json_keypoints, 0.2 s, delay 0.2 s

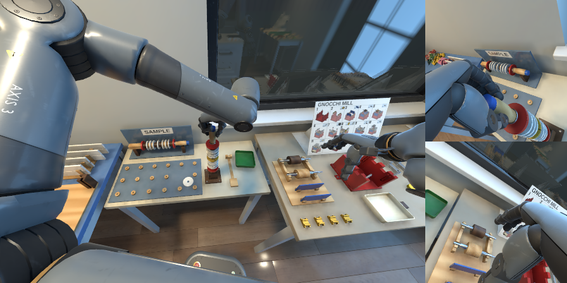R 453 -343 339, 0 0 -100, 100 0 0, 96, tips 17 -13 122, 29 106 123, 6 107 125, -18 107 121. L 528 70 333, 1 0 -100, -35 -94 0, 21, tips 17 -28 123, 25 -65 124, 6 -65 124, -14 -43 56. Head 8 47. Camera 129 11 714, 67 10 -73, 15 -99 0
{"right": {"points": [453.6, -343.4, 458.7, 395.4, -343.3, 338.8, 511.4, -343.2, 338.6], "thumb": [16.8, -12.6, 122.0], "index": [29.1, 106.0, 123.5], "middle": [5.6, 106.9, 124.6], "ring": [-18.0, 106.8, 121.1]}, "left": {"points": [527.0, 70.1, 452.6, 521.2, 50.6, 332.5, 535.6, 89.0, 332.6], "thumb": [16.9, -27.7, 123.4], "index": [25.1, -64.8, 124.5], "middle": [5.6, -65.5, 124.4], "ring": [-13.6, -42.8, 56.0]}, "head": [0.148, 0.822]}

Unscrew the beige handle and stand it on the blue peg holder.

{"right": {"points": [453.4, -343.2, 458.8, 395.2, -343.1, 338.8, 511.2, -343.0, 338.7]}, "left": {"points": [527.9, 70.8, 453.3, 509.6, 55.1, 333.2, 547.9, 84.9, 333.3], "thumb": [16.9, -23.7, 123.4], "index": [25.2, -69.8, 124.6], "middle": [5.6, -71.0, 124.5], "ring": [-13.5, -42.9, 55.9]}}
